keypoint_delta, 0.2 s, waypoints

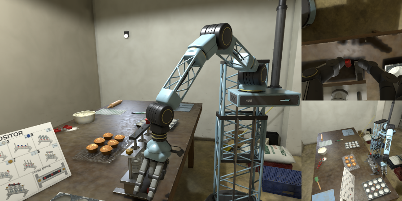R 16 477 726, -4 100 1, -48 -1 -88, 30, tips 0 -29 175, 30 124 158, 0 24 177, -30 121 160. Base. Camera 566, -1 20 98, 100 3 0

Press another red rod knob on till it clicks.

R507503499478499501486498507t500503500i500500499m500495499r500504497 B500500500
